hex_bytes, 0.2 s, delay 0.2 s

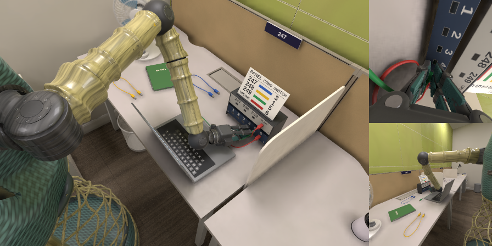R 282 849 638, 93 19 32, 17 -98 8, 12. Base. Camera 895, 1 78 63, 100 -1 0

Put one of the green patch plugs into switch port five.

81480F83E8008117F7FA1800800800
